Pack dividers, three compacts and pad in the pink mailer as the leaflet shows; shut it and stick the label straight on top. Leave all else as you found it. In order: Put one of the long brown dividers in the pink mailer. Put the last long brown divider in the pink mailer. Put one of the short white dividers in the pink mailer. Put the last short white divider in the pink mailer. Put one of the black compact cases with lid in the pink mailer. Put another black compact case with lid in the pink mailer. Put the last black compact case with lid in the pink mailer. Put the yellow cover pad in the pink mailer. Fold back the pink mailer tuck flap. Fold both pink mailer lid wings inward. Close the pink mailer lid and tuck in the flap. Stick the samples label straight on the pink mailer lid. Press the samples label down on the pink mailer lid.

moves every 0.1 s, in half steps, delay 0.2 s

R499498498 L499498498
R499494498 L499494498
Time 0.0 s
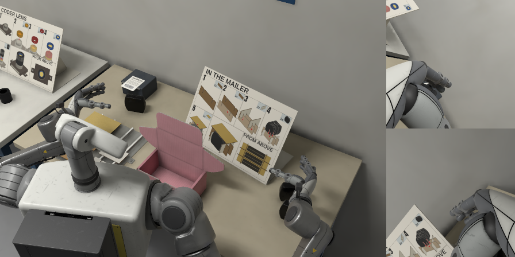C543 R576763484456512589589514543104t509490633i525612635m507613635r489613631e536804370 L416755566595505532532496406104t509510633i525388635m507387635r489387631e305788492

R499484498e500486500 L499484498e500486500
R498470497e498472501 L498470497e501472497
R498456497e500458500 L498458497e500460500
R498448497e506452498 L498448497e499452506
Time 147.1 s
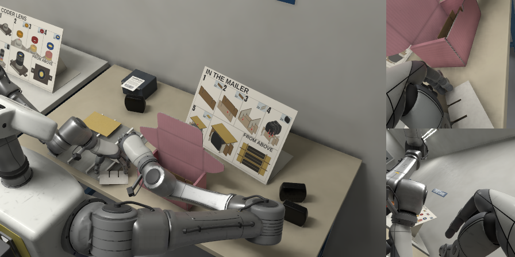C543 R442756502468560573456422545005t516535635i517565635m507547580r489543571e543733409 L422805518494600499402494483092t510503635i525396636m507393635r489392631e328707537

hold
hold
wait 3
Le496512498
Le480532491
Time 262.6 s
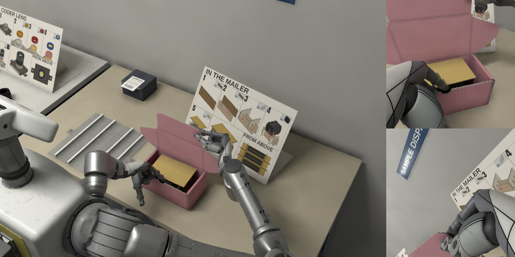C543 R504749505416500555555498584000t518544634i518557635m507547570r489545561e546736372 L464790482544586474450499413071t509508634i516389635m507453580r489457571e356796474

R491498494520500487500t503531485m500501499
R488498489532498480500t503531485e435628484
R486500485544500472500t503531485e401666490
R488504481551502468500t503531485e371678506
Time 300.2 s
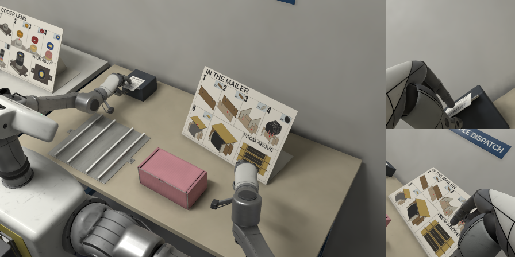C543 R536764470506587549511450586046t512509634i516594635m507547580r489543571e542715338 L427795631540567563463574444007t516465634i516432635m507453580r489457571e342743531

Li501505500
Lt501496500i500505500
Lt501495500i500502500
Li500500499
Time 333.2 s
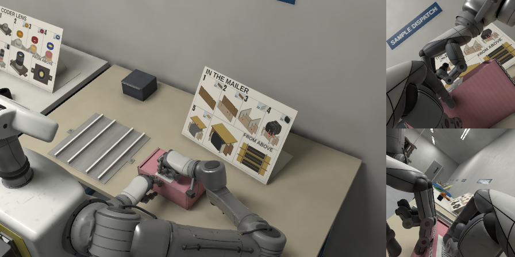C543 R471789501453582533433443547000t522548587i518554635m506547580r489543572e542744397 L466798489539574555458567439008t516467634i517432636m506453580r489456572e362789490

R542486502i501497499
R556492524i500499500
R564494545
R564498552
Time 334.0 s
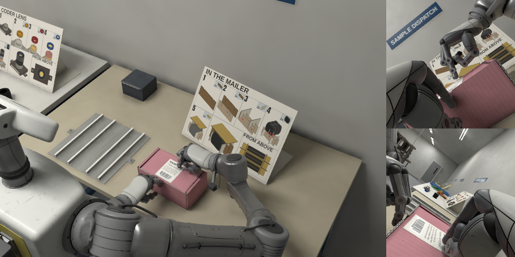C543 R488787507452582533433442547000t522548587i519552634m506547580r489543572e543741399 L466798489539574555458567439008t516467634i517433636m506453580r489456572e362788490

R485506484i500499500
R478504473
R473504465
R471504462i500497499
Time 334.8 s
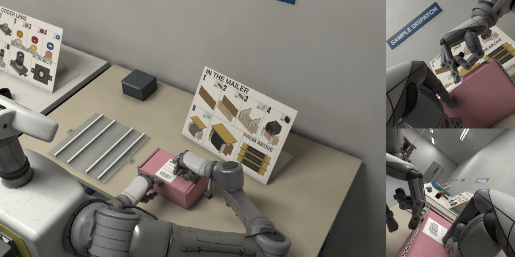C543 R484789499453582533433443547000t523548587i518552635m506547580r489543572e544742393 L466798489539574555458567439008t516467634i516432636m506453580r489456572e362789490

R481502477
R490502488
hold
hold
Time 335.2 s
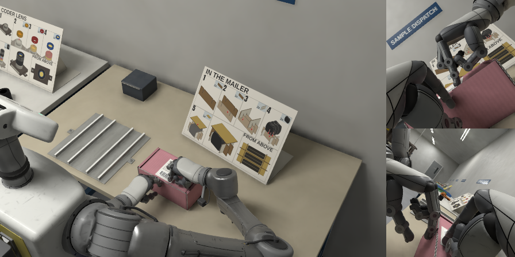C543 R479789493453582533433443547000t522547587i519550634m506547580r489543572e544742388 L466798489539574555458567439008t516467634i516432636m506453580r489456572e362788490

R496486498i500501500 L480490494t500502500i500498500
R502466496 L460478490t499505500i500494500
R521444489500504500500 L443460503t499508500i500491500e462490522
R545432478499514498500 L435446525498502501500t498510500i499489500e451478538
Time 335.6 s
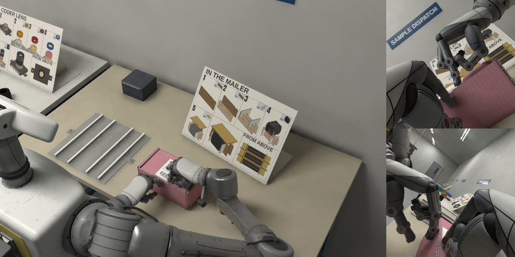C543 R479788493453582533433443547000t522547587i519549634m506547580r489543572e544742387 L465797488539574555458567439008t516467634i516432636m506453580r489456572e361789490

R575442464498534497500 L435440546498504501500t498511500i499489500e437464554
R595456456496552498500 L434444561498508504500t498511500i499490500e424450563
R604466451496564498500 L436450579496514505500t498511500i500490500e406428576
R605470452496568498500 L439454591493518507500t498510500i500490500e390402584
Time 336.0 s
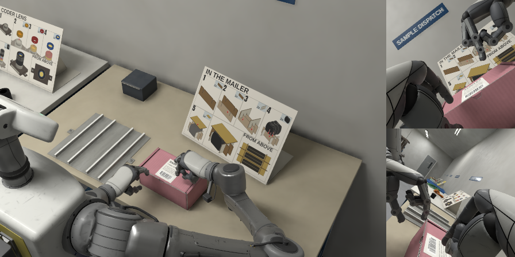C543 R489777489458583538438444555000t522547587i519549633m506547580r489543572e548732377 L453787493540575553456566439026t514478634i516420636m506453580r489456572e350785497

R603472453496568498500 L439456598493520507500e383380581
R604472455496568498500 L440456600493520507500e379362570
R601472454496566498500 L442458599493520507500e381352552
R595474459496560498500 L442456596493522507500e387342531
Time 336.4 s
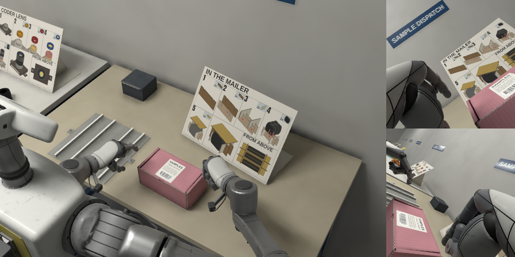C543 R512770479480585549469447579000t522547587i519549633m506547580r489543572e546723353 L441778510542579545446561443044t512491634i516407636m506453580r489456572e328765513

R574480467496548498500 L441456594493522507500
R552486477496536498500e496470483 L443458593493520507500
R527492487499520498500e500482496 L452464581494516506500
L463474561496512505500
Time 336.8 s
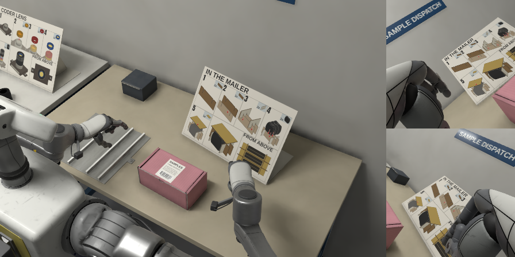C543 R532765471501586550504450586000t522547587i519549633m506547580r489543572e543715340 L429769530543584534434555449046t512492634i516407636m506453580r489456572e305734520

L480486532
hold
L499498498500500500500
hold
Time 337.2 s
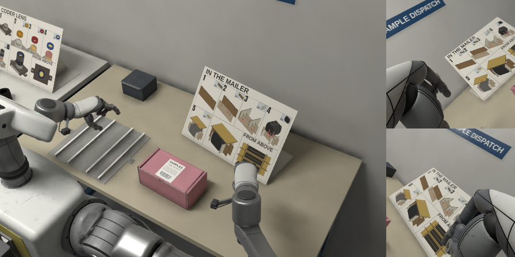C543 R536764470506587549511450586000t522547587i519549633m506547580r489543572e542713339 L422764543543586527427550453046t512492634i516407636m506453580r489456572e296716518

hold
hold
hold
hold
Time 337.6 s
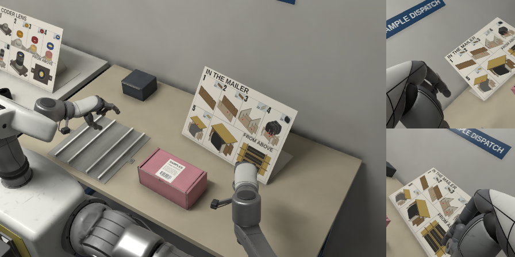C543 R536764470506587549511450586000t522547587i519549633m506547580r489543572e542713339 L422764543542586527427550453046t512492634i516407636m506453580r489456572e295716518

L499500498
hold
hold
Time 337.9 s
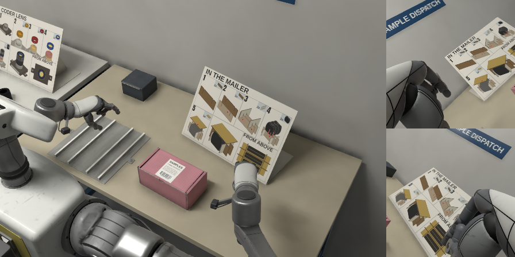C543 R536764470506587549511450586000t522547587i519549633m506547580r489543572e542713339 L422764543542586527427550453046t512492634i516407636m506453580r489456572e296716518

L499498498
hold
hold
hold
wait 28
done
